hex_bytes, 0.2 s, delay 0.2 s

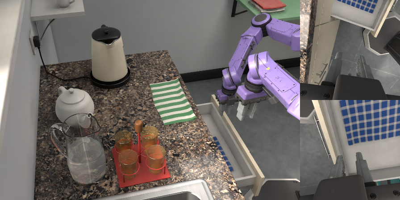R 353 1036 1149, 0 100 0, -97 0 -22, 26. L 337 780 850, -5 100 -1, 93 5 35, 32. Base. Camera 1764, 0 64 77, 100 0 0

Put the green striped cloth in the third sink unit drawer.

7B195F61680080080093E8137F5802800800800928800800800
